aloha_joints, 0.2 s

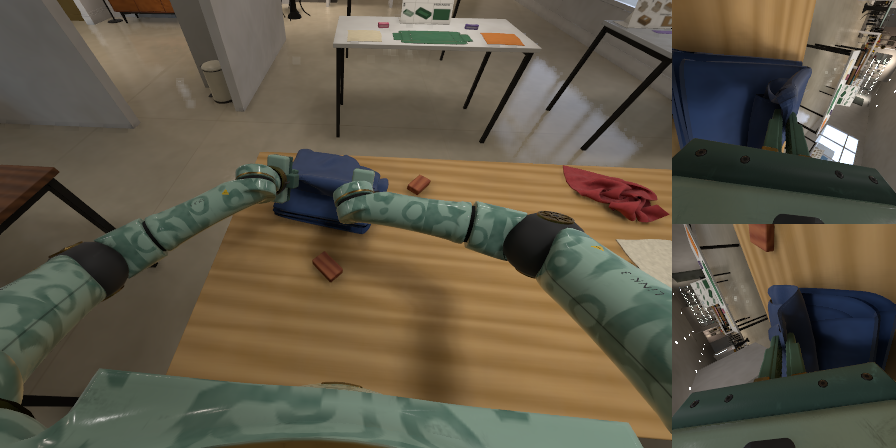R joints 68 10 -90 81 37 -93 30, 603 -30 955, 80 -12 -58, -58 8 -81, 8. L joints 49 33 -59 90 29 -58 -23, 638 171 956, 81 -14 -57, 57 -9 82, 7. Torso joints 393. Base. Camera 122 6 1422, 60 5 -80, 8 -100 0
[0.855, 0.576, -1.033, 1.568, 0.506, -1.009, -0.401, 0.06, 1.182, 0.176, -1.574, 1.415, 0.646, -1.629, 0.524, 0.07, 0.393, 0.000, 0.000, 0.000]

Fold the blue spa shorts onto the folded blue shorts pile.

[0.838, 0.605, -1.059, 1.606, 0.518, -1.033, -0.370, 0.06, 1.155, 0.178, -1.579, 1.441, 0.659, -1.659, 0.551, 0.07, 0.393, 0.000, 0.000, 0.000]
